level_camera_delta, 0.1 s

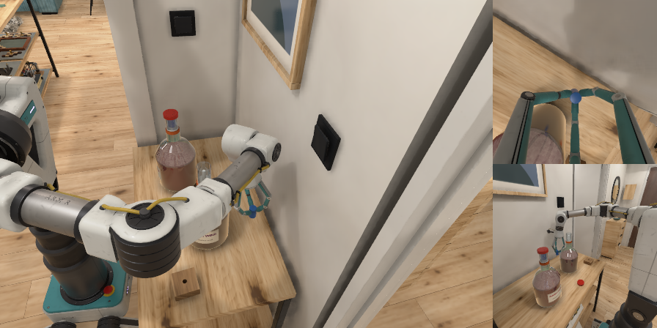R 64 783 633, 18 98 7, 31 1 -95, 17, tips 0 -13 197, 13 8 198, -14 8 198. Camera 1649, 4 68 73, 100 -6 0

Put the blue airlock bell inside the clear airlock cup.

R479446493500500501532t500533485i455475473m546473472
